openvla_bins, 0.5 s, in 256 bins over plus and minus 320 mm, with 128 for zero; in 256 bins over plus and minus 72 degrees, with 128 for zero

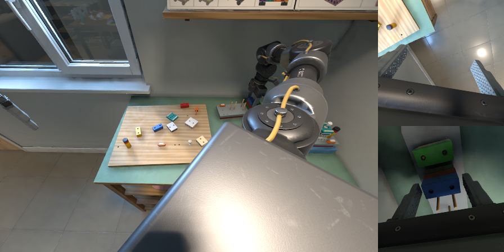R 382 -154 865, 0 64 77, 13 76 -63, 70. L -404 33 300, 0 64 77, -62 61 -50, 110. Base. Head -52 50. Camera 663, 0 -64 -77

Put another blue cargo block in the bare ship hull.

116 121 115 129 129 132 163 128 128 128 128 128 128 255 128 128 128 128 128
